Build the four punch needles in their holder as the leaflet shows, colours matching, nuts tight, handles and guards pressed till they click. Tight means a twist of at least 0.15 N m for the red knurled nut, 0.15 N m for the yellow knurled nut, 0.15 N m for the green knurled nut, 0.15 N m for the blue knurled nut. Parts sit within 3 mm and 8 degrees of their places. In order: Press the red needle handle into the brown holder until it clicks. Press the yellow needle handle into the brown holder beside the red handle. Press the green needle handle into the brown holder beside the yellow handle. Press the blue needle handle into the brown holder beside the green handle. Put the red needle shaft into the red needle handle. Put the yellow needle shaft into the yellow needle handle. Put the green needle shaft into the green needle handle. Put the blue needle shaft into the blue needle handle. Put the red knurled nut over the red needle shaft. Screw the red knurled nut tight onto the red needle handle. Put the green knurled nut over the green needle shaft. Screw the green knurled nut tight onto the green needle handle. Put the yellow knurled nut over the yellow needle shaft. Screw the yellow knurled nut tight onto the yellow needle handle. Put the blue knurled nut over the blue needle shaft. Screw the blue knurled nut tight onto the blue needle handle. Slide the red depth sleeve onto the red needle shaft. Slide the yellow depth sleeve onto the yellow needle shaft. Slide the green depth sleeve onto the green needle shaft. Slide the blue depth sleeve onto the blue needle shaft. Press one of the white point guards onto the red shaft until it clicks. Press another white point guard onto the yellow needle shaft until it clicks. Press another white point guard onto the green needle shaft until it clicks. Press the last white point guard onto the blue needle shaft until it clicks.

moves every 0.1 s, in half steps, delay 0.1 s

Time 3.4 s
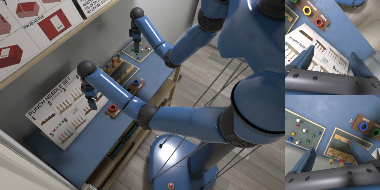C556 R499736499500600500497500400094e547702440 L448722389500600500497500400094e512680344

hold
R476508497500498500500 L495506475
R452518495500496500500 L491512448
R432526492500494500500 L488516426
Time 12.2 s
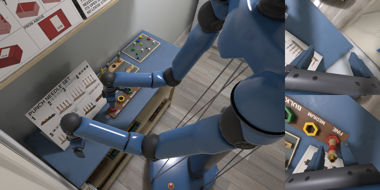C556 R463766410499600500511500401044e543705413 L438734336500600500497500400094e515692318

hold
R500470498500504500500
R500438498500510500500
R501416508500514500500
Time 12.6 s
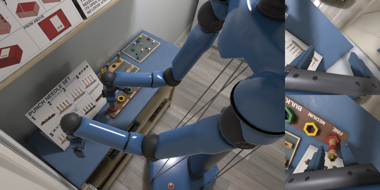C556 R463763410500600500510500400044e543705413 L438734336500600500497500400094e515692318

R505408523500516498492
R508420544500516498500
R511444566500516500500
R516474585500516500500
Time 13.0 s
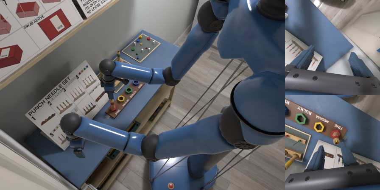C556 R464744415500600500498500400044e542704414 L438734335500600500497500400094e515692318

R518498600500516498500
R514512603500516498500
R505518604502518500500
R493520604502518500500
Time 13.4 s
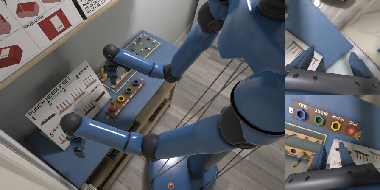C556 R467742436500600499486499401036e543704419 L438734336500600500497500400094e515692318

R478520600500516500500
R457518591502516500500
R438518580502518500500
R422520568502518500500
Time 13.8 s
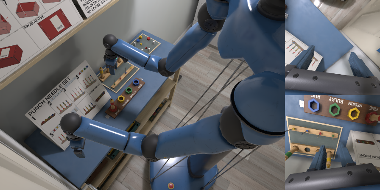C556 R463747458500600499473499404036e535701428 L438734336500600500497500400094e515692318

R415522555502516500500
R425518534502514500500
R439514516502510502500
R465508503502506502500
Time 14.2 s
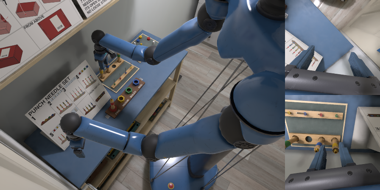C556 R446752471501600500461500408036e518690437 L438734336500600500497500400094e515692318

hold
hold
hold
R498520500
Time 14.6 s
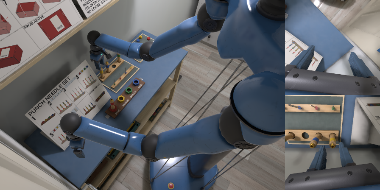C556 R442753471500600500459500409036e514686438 L438734336500600500497500400094e515692318

R496542501
R496552501
R498552500
R502544498
